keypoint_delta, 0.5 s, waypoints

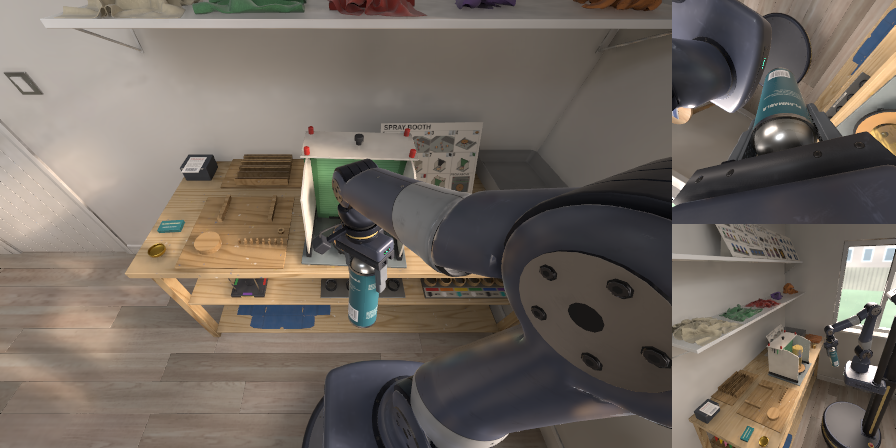R 65 490 280, 13 97 -22, -70 25 67, 65. Base. Head 0 49. Camera 786, 0 75 66, 100 0 0

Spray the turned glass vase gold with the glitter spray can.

R484570506486497491506498482 B500500500
